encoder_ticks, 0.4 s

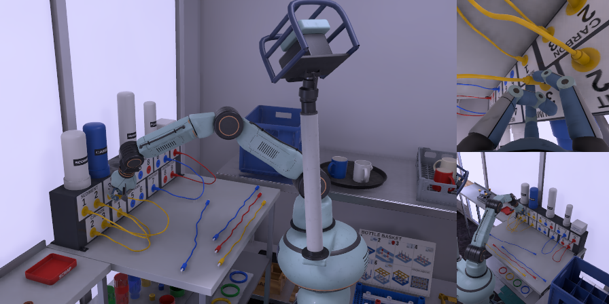R joints -26 42 66 -41 53 43, 668 198 150, 47 -31 -83, 88 16 44, 19, tips 0 28 102, 13 1 145, -12 1 145. Torso joints 286. Base. Camera -283 1545 889, 33 -88 -33, -93 -36 2
1747,2530,2801,1579,2656,2534,19,0,28,102,13,1,145,-12,1,145,286,0,0,2048

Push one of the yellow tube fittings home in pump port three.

1752,2532,2801,1578,2650,2534,4,0,28,102,-7,-2,134,8,-2,135,286,0,0,2048
